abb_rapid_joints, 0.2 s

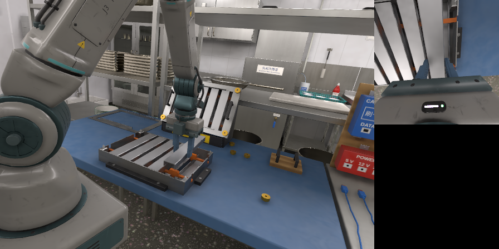R joints 34 25 31 128 -26 29 8, 459 -45 910, 7 1 -100, 15 -99 0, 40. Torso joints 529. Base. Camera -63 -400 1221, 79 53 -32, 58 -81 11
MoveAbsJ [33.8,25.4,31.2,127.7,-25.7,28.6,8.2], vmax, fine, tool0;
g_MoveTo 39.6;
Set_torso [529.0];
Set_base [0.0,0.0,0.0];

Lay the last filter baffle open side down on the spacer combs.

MoveAbsJ [34.3,25.4,31.7,127.8,-25.5,29.0,7.4], vmax, fine, tool0;
g_MoveTo 0.4;
